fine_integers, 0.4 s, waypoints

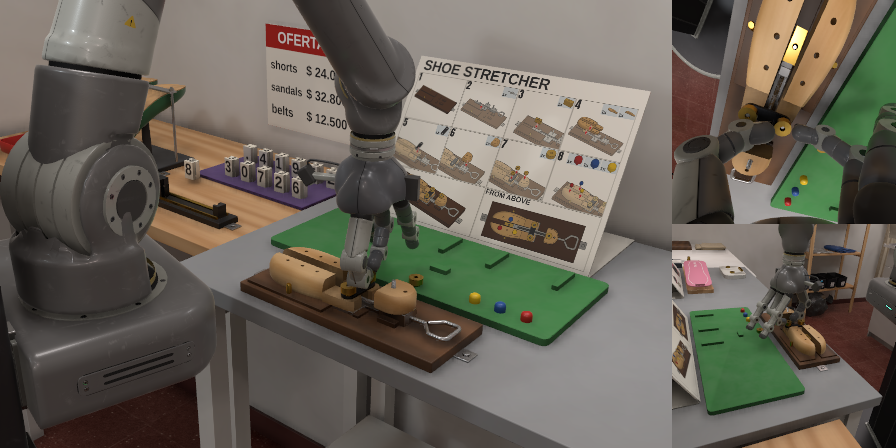R 453 45 51, 0 0 -100, 82 57 0, 19, tips 0 -23 157, 30 118 163, 0 19 159, -30 118 163. Camera -159 -745 547, 53 75 -39, 82 -57 1
45273,4452,5140,14531,27852,-14,1892,0,-2275,15745,3034,11791,16299,0,1948,15922,-3034,11783,16265

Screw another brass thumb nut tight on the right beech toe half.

45107,4563,5140,11098,29387,-25,1270,0,-2045,15769,3034,12465,15678,0,1595,16022,-3034,12503,15730
